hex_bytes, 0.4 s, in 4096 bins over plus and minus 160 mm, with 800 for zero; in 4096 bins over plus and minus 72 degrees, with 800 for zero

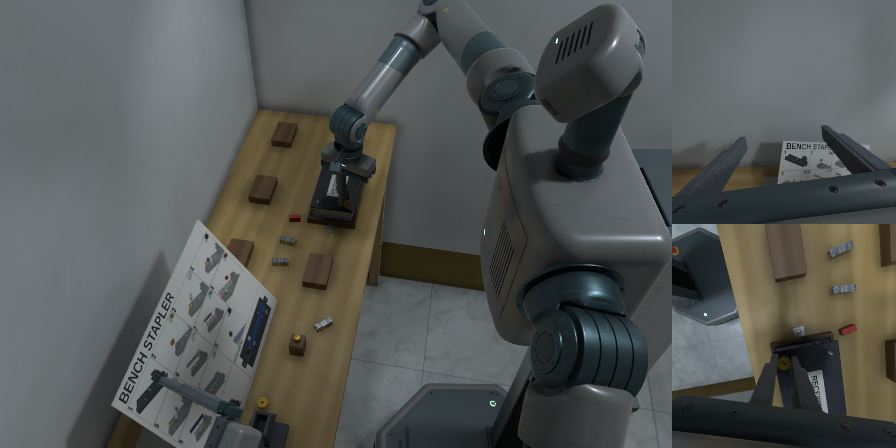R 22 1129 1073, 0 100 0, -86 0 50, 21. L -265 816 336, -81 30 51, 36 -43 83, 128. Base. Camera 1203, -1 75 66, 100 1 0

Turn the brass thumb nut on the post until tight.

8007FE8057FD8042C0B8F800800800800800800000800800800
